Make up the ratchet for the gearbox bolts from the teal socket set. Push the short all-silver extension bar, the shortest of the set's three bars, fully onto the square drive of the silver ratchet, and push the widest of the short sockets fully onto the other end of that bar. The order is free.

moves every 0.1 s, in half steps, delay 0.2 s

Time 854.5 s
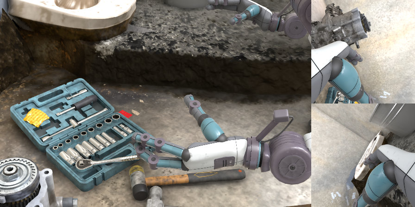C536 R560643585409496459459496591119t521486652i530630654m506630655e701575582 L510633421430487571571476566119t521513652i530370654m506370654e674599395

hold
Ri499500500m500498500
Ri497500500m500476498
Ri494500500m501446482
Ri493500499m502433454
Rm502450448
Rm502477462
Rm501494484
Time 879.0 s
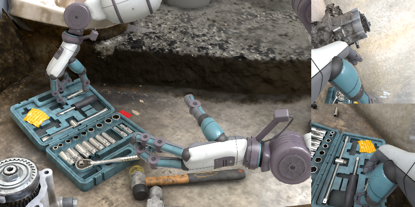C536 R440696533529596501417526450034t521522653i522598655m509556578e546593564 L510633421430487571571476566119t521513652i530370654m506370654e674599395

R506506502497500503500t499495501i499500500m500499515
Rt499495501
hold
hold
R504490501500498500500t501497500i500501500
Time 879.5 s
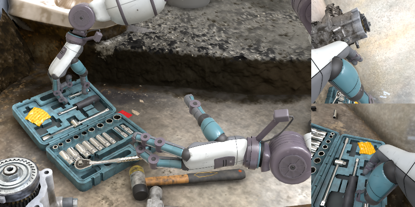C536 R441697533525597498416521450031t521523653i521595654m509554591e550595566 L510633421430487571571476566119t521513652i530370654m506370654e674599395

R507478501500494503500t501494500i500505501
R504476501498486506500t500490500i500508500
R505482504495482506500t500489500i500510500
R504486508495480506500t500489500i500509500
R502486507495480506500t500493500
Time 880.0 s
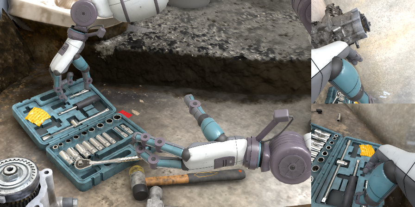C536 R442693533522597499419518444042t521516653i521602655m509555593e553596569 L510633421430487571571476566119t521513652i530370654m506370654e674599395

R502484504494480508500
R505486507494482508500
R504488508495484506500
R502490507496486505500
R502494501497492503500
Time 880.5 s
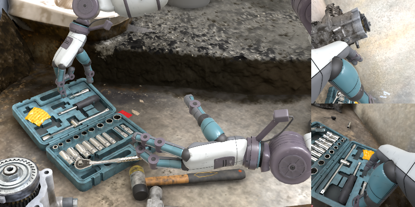C536 R443689535515599498429510430054t521507653i521609655m509555593e554596573 L510633421430487571571476566119t521513652i530370654m506370654e674599395

hold
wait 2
R500500500t500499500i500501500
Rt500495501i500507500
Rt500488501i500514500
Rt500483499i500517498
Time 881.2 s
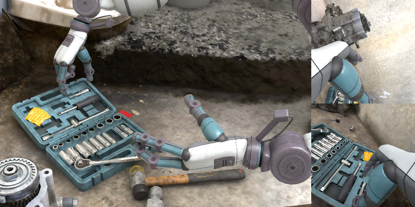C536 R443688536514599497433507426055t521506653i521609655m509555593e555596575 L510633421430487571571476566119t521513652i530370654m506370654e674599395

Rt500485498i500513498
hold
hold
hold
hold
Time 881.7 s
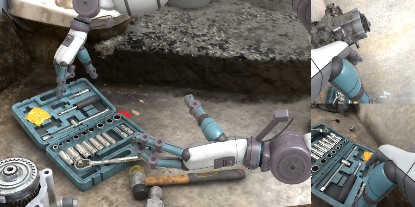C536 R443688536514599497433507426084t521487652i521628653m509555593e555596575 L510633421430487571571476566119t521513652i530370654m506370654e674599395

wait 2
R502500501502508501500t500506501i500491502
R500500503502518501500t500510501i500488502
R502502504502524501500t500512501i500486501
R500500503502526504500t500511500i500488500
R503502503502528504500t500511500i500489500
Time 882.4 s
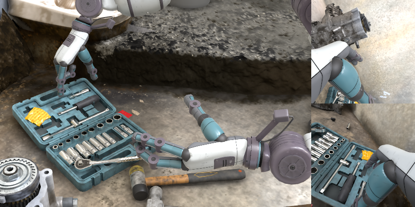C536 R443688536513599497427508433072t521494653i521619655m509555593e557597575 L510633421430487571571476566119t521513652i530370654m506370654e674599395

R500500503502528504500t500511500i500489498
R503500503503526503500t500510499i501489492
R503500503503526503500t501510494i502490487
R503500503502526504500t502511486i503491483
R500500503502526504500t502511482i502491488
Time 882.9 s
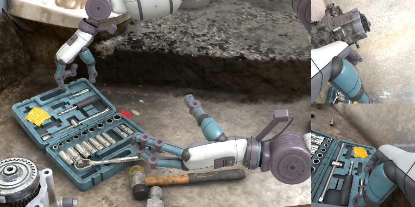C536 R443688537510599496412507453046t521511653i522600650m509555593e565602575 L510633421430487571571476566119t521513652i530370654m506370654e674599395

R502502504503526503500i502491494
R502500501503526503500t500506493i501490499
R503502503503526503500t500508497i501489500
R502500501505526504500t501510499i501495500
R502500501505526504500t501508499i501495500
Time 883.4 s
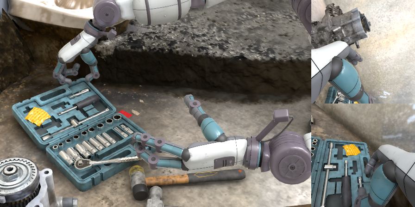C536 R444688538506600496403505477024t524525634i525585635m509555593e572606571 L510633421430487571571476566119t521513652i530370654m506370654e674599395

R503500503503526503500t500506500i500497500e518510484
R502500501502526504500t500507500i500497500e511504499
R503502503503526503500t500498499i500497499m500500499e509502502
R502502501503526503500t500497500i500499500m500499500e507502498
R502500501503526503500t500499500m500499500e504502498
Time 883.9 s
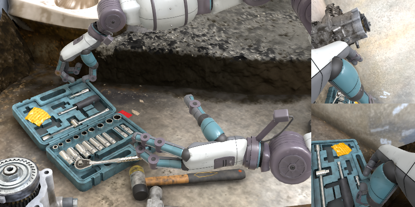C536 R444688539503600497400503502009t524537634i526578636m509555593e577609566 L510633421430487571571476566119t521513652i530370654m506370654e674599395

R502500501503526503500t500503500m500500501e503500500
R502500501503526503500t500505500e500500500
R500502503503528503500t500501499i500499499m500501500e497498497
R502504501502528504500t500503499i501496498m500500497e494498498
R502506501502526504500t500502500i500501500m500500499e493498496
